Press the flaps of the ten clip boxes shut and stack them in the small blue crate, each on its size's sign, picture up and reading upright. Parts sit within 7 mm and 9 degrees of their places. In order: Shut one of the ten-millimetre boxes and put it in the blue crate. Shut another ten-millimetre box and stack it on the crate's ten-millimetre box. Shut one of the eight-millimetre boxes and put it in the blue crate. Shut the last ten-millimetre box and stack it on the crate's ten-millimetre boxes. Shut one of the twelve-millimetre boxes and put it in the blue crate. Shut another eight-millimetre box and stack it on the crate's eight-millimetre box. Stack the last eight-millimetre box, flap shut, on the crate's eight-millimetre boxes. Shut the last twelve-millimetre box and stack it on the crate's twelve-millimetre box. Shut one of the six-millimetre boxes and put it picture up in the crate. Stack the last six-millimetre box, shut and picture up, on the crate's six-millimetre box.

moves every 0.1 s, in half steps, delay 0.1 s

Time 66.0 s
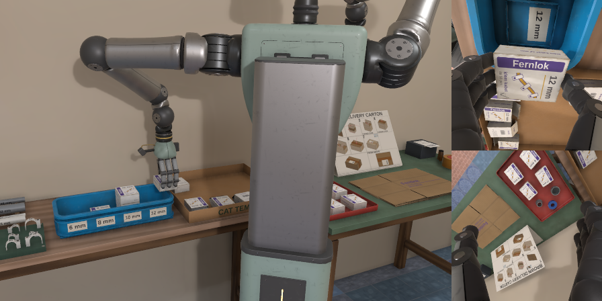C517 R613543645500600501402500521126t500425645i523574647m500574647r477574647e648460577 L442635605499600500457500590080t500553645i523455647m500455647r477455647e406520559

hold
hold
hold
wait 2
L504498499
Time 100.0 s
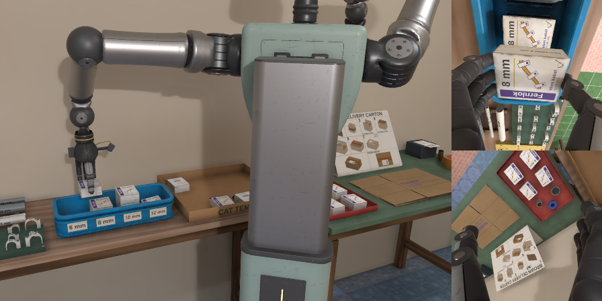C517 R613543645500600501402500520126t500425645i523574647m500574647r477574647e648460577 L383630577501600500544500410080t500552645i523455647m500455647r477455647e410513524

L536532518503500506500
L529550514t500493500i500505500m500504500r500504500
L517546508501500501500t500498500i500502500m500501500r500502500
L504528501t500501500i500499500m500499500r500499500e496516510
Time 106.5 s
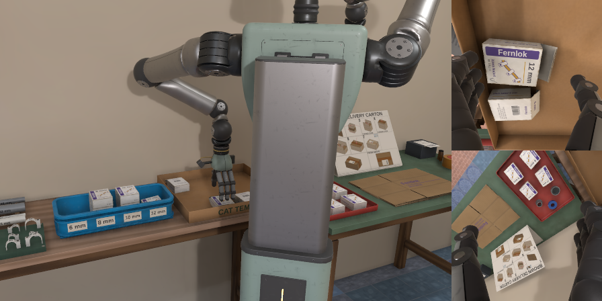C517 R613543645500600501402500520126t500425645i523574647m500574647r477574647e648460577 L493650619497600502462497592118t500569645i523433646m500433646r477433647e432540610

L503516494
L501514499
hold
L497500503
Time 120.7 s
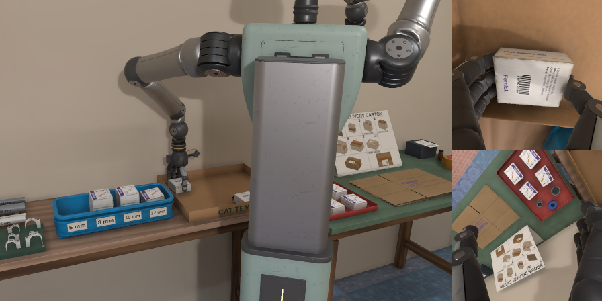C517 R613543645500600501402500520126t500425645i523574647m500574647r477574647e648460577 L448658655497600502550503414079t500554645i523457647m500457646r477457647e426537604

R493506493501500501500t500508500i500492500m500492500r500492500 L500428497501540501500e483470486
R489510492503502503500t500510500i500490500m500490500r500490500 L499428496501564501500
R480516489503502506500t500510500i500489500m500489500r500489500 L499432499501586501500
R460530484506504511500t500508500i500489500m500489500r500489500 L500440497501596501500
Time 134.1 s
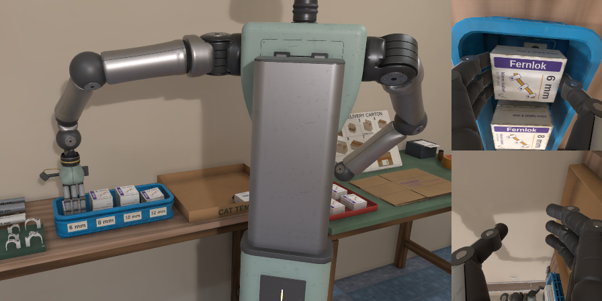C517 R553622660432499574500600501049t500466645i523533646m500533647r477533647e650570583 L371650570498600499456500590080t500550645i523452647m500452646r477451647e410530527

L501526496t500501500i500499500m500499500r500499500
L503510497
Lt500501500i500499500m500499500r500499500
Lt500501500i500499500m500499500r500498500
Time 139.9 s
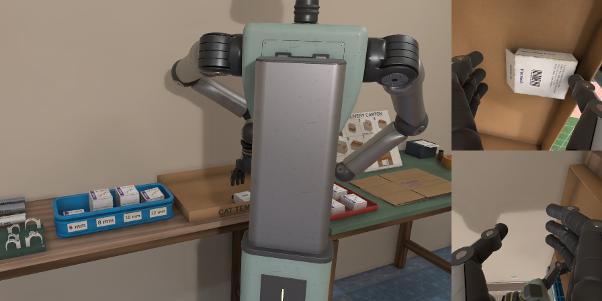C517 R553622659432499574500600501049t500466645i523533646m500533647r477533647e650571583 L517653631493599511549513414109t500565645i523438647m500438647r477438647e461541629

L492490506497500500500
L498484490494500497500
L501486479489500495500
L500492480486500492500
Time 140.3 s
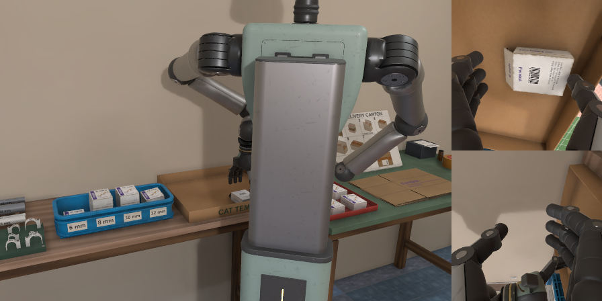C517 R553622660432499574500600501049t500466645i523533646m500533647r477533647e650571583 L515651633494599509550511414108t500564645i523438647m500438647r477438647e458540629

L498496487490500493500t500501500
hold
hold
hold
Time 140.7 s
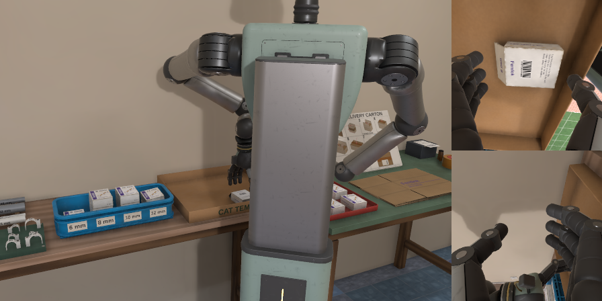C517 R553622659432499574500600501049t500466645i523533646m500533647r477533647e650571583 L515651630499600502550502413108t500564645i523438647m500438647r477438647e455539627

L503510497
L500522497501498501500
L499530499t500499500
L501532499500498500500
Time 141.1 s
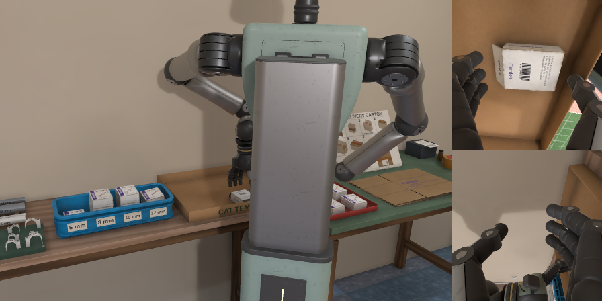C517 R553622660432499574500600501049t500466645i523533646m500533647r477533647e650571583 L515653630498600502551503414108t500565645i523438647m500438647r477438647e456540627

L500530497
L499524499500498500500t500498500i500501500m500501500r500501500
L500512497t500495500i500505500m500505500r500505500
L501502496t500491500i500508500m500508500r500508500
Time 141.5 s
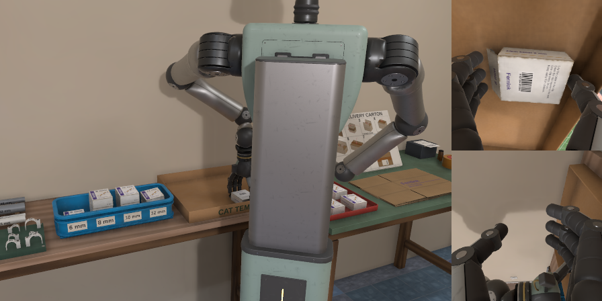C517 R553622660432499574500600501049t500466645i523533646m500533647r477533647e650571583 L515660630498600502552503414107t500564645i523438647m500438647r477438647e457544627

L503498497t500489500i500510500m500511500r500511500
L504498496501500501500t500491500i500511500m500511500r500511500
L503496494t500503500i500511500m500511500r500511500
L503496494t500503501i500499500m500499500r500499500
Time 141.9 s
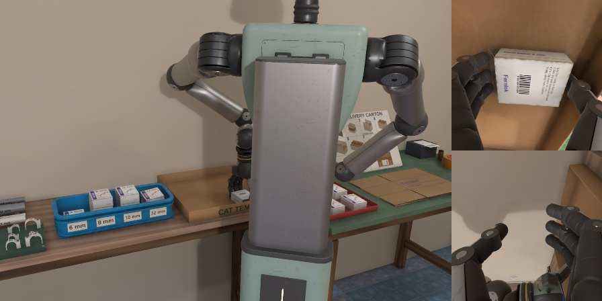C517 R553622660432499574500600501049t500466645i523533646m500533647r477533647e650571583 L515660630497600502552503415089t500555645i523448647m500448647r477448647e458545627

L503498494t500498501
L503498491t500490501i500503500m500504500r500503500
L503498491t500487500i500506500r500506500
L503498494t500490500
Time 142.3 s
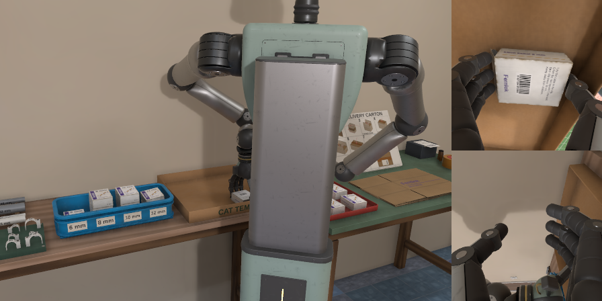C517 R553622660432499574500600501049t500466645i523533646m500533647r477533647e650571583 L516660629497600502552503415088t500555646i523449647m500449647r477449647e458545627

Lt500491500i500506500m500506500r500506500
Li500506500m500506500
Lr500506500
Lt500491500m500506500
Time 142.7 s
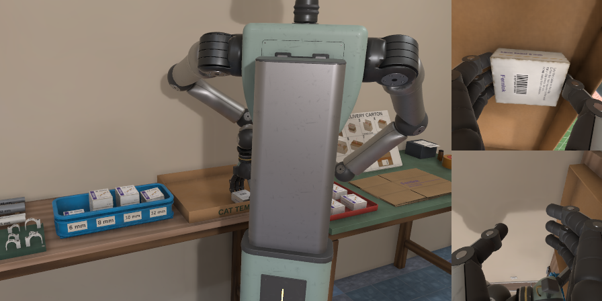C517 R553622660432499574500600501049t500466645i523533646m500533647r477533647e650571583 L516660628497600502552503415080t500552646i523454647m500454647r477454647e458545627

L500496497
L500480497501500501500
R500498497t500499500i500501500m500501500r500501500 L500458500501498501500
R496498493 L499432499500488500500
R486498483 L497412497500472500500e486452506
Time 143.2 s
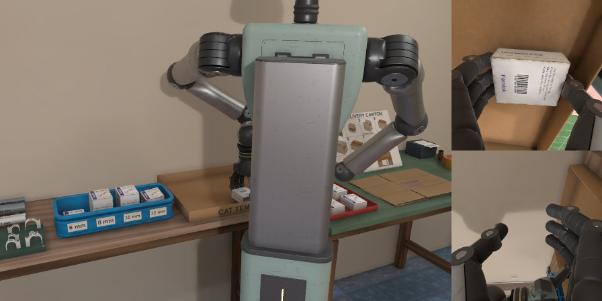C517 R553622660432499574500600501049t500466645i523533646m500533647r477533647e650571583 L516656628497600503552504415080t500551645i523454647m500454647r477454647e458543627

R468500467m500501500 L499394499499446501500
R448502450 L496390499499422501500e487434507
R429504432 L482404502499408501500e482428502
R417504419 L465428505496406501500e474432492
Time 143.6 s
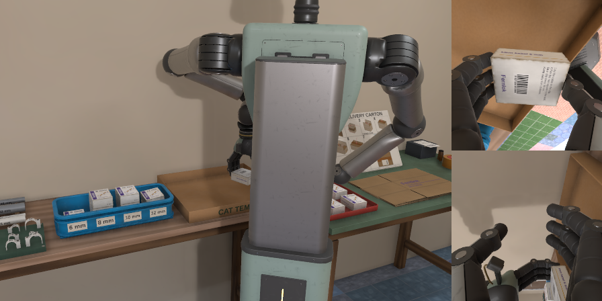C517 R547622653432499574500600501051t500465645i523533646m500534647r477534647e648573582 L516634628497600502581504442080t500551645i523454647m500454647r477454647e454530628

R409504415 L445454508497404500500e450454474
R405502414 L428472514499402499500
R409504415499500499500 L410492516497406500500
R408504414e432542479 L401500522499412501500
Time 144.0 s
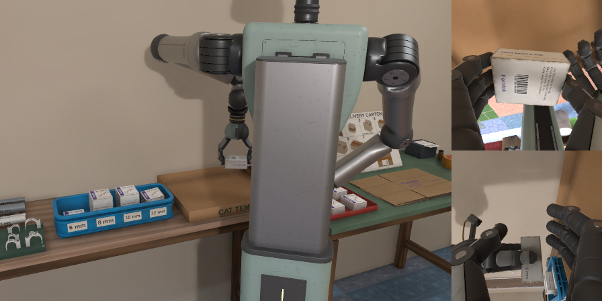C517 R527623636433499574500600501051t500465645i523533646m500534647r477534647e637583579 L505623630497600498599503511080t500551645i523454647m500454647r477454647e442520622

R405504414t500499500e423542476 L410502519500428500500
R410504427e420538470 L425502514500448500500
R409504465 L448500511500468500500
R414502509 L470498505501484501500
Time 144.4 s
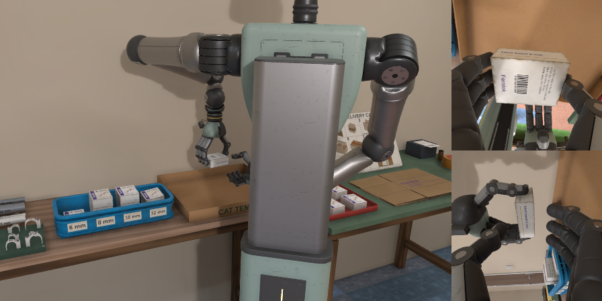C517 R507625618432500574500600500051t500465645i523533646m500534647r477534647e621592573 L485623634499600496579503561080t500551645i523454647m500454647r477454647e427521608

R438500529 L487500502500492503500
R465498530
R488498516500498500500
L504496496
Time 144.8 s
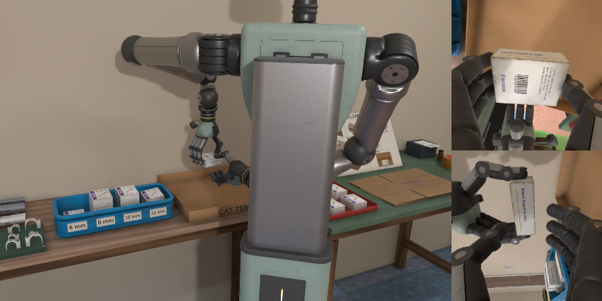C517 R492625622433500574500600500051t500465645i523533646m500534647r477534647e607593572 L480624635499600496573503568080t500551645i523454647m500454647r477454647e425521606

R501498496
hold
R500498500
R496498507
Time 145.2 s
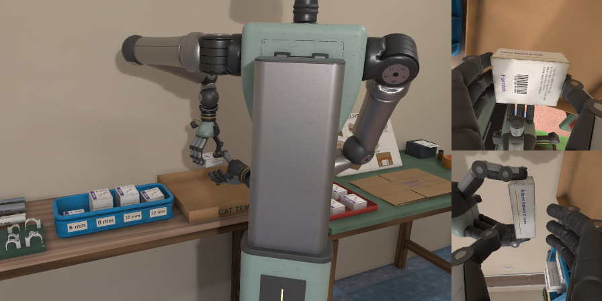C517 R492625623432500573500600500051t500465645i523533646m500534647r477534647e607593572 L480623634499600496574503568080t500551645i523454647m500454647r477454647e425521605

R490498519t500502500i500499500m500498500r500498500
R486498526t500505500i500495500m500495500r500495500
R482498530t500509500i500492500m500491500r500491500
R482496527t500511500i500489500m500489500r500489500
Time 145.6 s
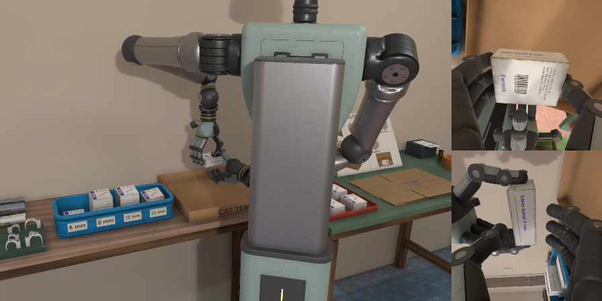C517 R489625627432500573500600500049t500466645i523532646m500532647r477532647e605592573 L480623635499600496574504568080t500551645i523454647m500454647r477454647e425521606

R488498521t500503500i500499500m500499500r500499500
R493498510t500505499i500498500m500498500r500498500
Rt500508498i500497499m500497499r500496499
Rt500509498i500494499m500494499
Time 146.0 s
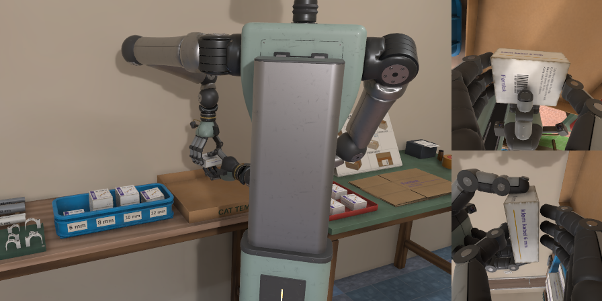C517 R486625632432500573500600500035t500473645i523526646m500526647r477526647e601591574 L480624635499600496574503568080t500551645i523454647m500454647r477454647e425521606

Rt500508498r500495499
Rt500508498m500496499r500496499 L501496499501500499500
Ri500497500
hold
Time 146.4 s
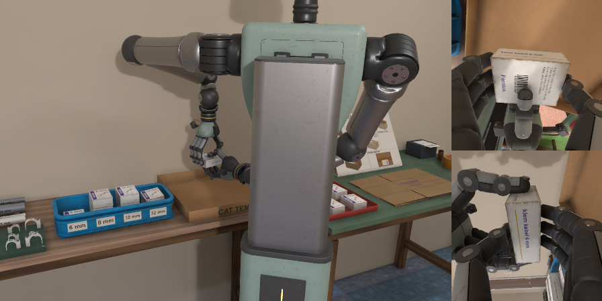C517 R486625632432500573500600500028t500476644i523522646m500522646r477522646e601591574 L480624635499600497574503568080t500551645i523454647m500454647r477454647e424521605

Lt500493500i500504500m500504500r500504500
Lt500498500i500501500m500501500r500501500
Lt500501500i500499500m500499500r500499500
L501494499
L501492499t500501500i500499500m500499500r500499500
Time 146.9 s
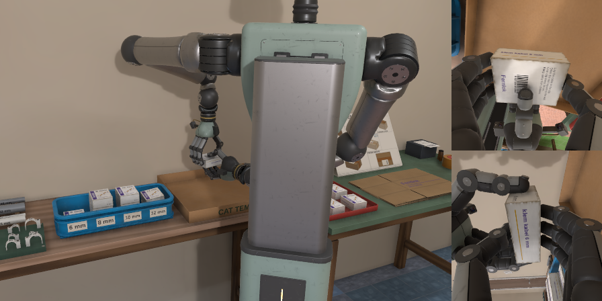C517 R486625632432500573500600500028t500476644i523522646m500522646r477522646e601591574 L480624635499600497574503568081t500552645i523453647m500453647r477453647e424521605

L503490497t500501500i500499500m500499500r500499500
R501496499497500503500 L503482497t500503500i500497500m500497500r500497500
R501496499487500513500 L500462497t500506500i500493500m500493500r500493500
R500496497476500527500 L500446497t500506500i500492500m500491500r500491500
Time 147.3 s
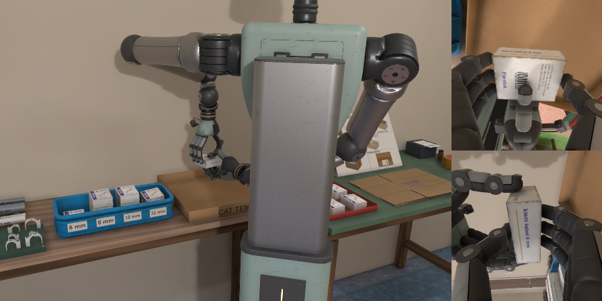C517 R486625632432500573499600499028t500477644i523522646m500522646r477522646e602592574 L480621635499600497574503568084t500554645i523451647m500452647r477452647e424520605

R501498496457500547500e503512483 L500444497m500493500
R503498497440500565500 L500450497e499476496
R501496499431500575500e505522463 L501470496t500501500e501476501
R501498499426502579500 L500490497501500501500e506486503
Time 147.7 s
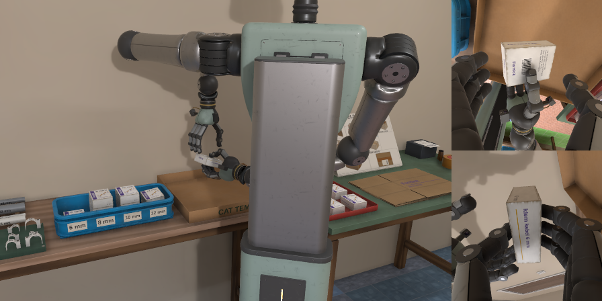C517 R486625632432500573467589469028t500477644i523522646m500522646r477522646e602594570 L480610635500600497574502568097t500559646i523444647m500444647r477444647e422516602

R501498496425500581500
R500494497424500582500i500496499
R501498499424500582500 L503498497501500501500
R501498496425500581500
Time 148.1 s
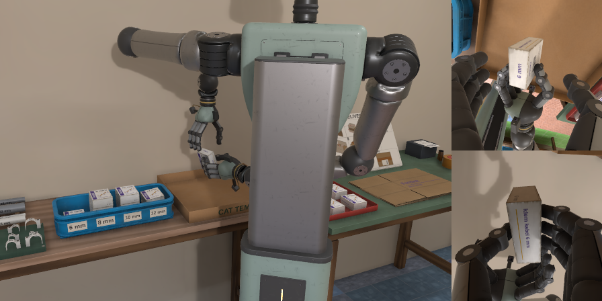C517 R486625632432500573429525434028t500477644i523522646m500522646r477522646e603599559 L480609635499600497574502568098t500559646i523444647m500443647r477443647e422514602

R501496496425500581500
R501496499425500581500e489512459
R501496499424500582500 L503498497503500500500
R501496499425500581500
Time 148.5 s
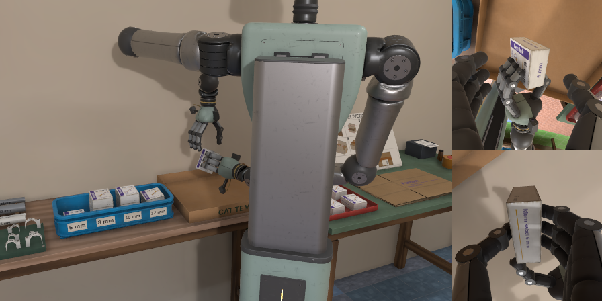C517 R486625632432500573439445443028t500477644i523522646m500522646r477522646e602603549 L480609635499600498574502568098t500559646i523444647m500443647r477443647e423514603

R500498497432500573500 L500498497
R501498496438500568500 L500498497501500501500
R503498497453500549500
R501498499471500530500
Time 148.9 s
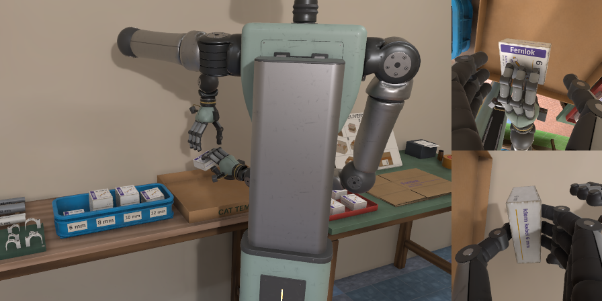C517 R486625632432500573485402486028t500477644i523522646m500522646r477522646e598604539 L480609635498600499574501568098t500559646i523444647m500443647r477443647e422514602

R501498499486500517500
hold
R501498499500500500500
hold
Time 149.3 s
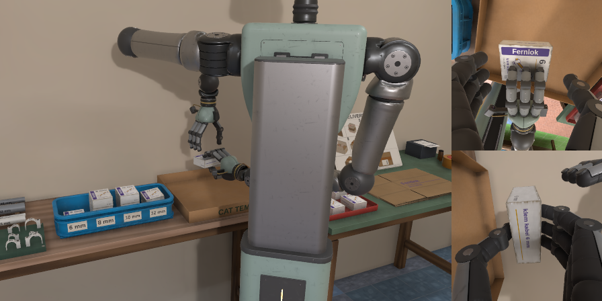C517 R486625632432500573500400500028t500477644i523522646m500522646r477522646e596605536 L480609635498600500574502568098t500559646i523444647m500443647r477443647e423514603

hold
hold
L503498497
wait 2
L501512496500498500500
L501530493499496499500
L501540493497494497500
